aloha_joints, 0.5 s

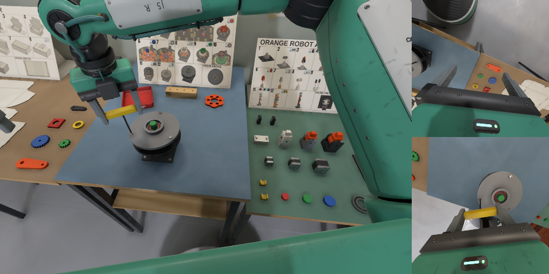R joints 117 -2 -100 87 -63 81 67, 484 150 185, 1 0 -100, 31 -95 0, 71. L joints 108 77 -79 120 109 -112 47, 420 400 236, 0 0 -100, 0 100 0, 110. Torso joints 505. Base. Camera 130 -7 491, 63 -9 -77, -14 -99 0
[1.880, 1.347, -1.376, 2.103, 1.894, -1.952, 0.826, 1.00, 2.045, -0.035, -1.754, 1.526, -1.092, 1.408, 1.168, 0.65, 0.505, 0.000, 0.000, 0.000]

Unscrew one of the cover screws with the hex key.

[1.879, 1.347, -1.377, 2.103, 1.892, -1.951, 0.825, 1.00, 1.934, -0.025, -1.634, 1.523, -1.221, 1.520, 0.044, 0.56, 0.505, 0.000, 0.000, 0.000]
